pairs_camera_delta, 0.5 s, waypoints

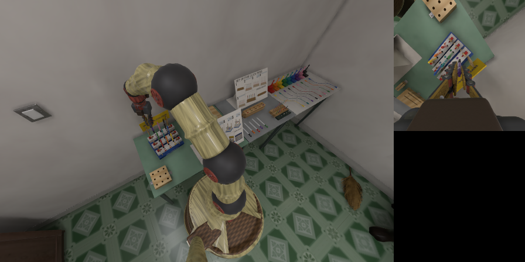R -310 -49 859, -1 57 82, -99 -10 5, 9. Camera 969, 0 -57 -82

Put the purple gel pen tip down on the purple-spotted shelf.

position x=+0 y=+7 z=+14 rotation rx=+0.3 ry=+0.1 rz=-0.1 grip=-1
